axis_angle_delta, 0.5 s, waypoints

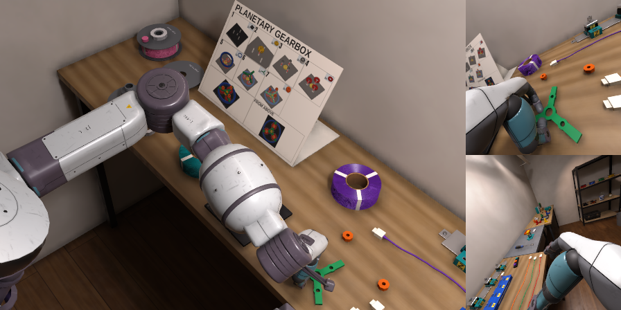R 646 -413 274, 77 14 -62, 16 -99 -2, 119, tips 21 -14 152, 30 130 154, 6 130 155. L 763 -39 -3, 2 2 -100, -78 -63 -3, 2, tips 24 -41 132, 27 -73 134, 8 -53 89. Base. Camera 318 -625 1143, 27 63 -72, 92 -39 0

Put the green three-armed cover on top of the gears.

right position: 0.0 0.0 0.0; thumb: 0.0 0.0 0.0; middle: 0.0 0.0 0.0
left position: -0.3 1.0 3.4; rotation: 0.05 0.09 0.99 0.8; gripper: 0.0; thumb: 0.1 -0.6 -0.1; index: 0.1 0.5 -0.1; middle: 0.0 0.0 -0.6
base: 0.0 0.0 0.0
